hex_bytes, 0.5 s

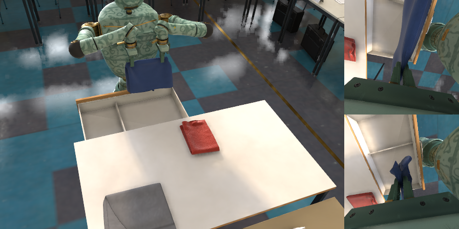R -194 1064 1500, 0 100 0, -32 0 95, 10. L -19 1067 1555, 0 100 2, -31 -2 95, 8. Base. Camera 2150, 3 70 71, 100 -4 0

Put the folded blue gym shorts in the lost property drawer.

7FD8458F0800800800F028198488F1800800800F44800800800
